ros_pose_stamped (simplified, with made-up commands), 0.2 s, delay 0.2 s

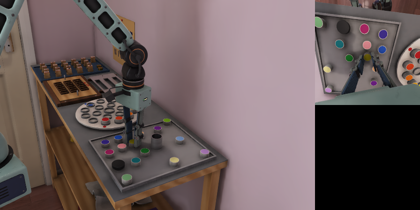R 445 -81 36, 0 1 -100, -11 99 1, 26. Camera -102 -724 568, 64 63 -44, 71 -70 3
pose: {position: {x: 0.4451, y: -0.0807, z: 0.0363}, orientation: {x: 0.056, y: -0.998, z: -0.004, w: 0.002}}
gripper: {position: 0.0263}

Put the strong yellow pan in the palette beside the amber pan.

pose: {position: {x: 0.4606, y: -0.0614, z: 0.0744}, orientation: {x: 0.056, y: -0.998, z: -0.004, w: 0.002}}
gripper: {position: 0.0163}
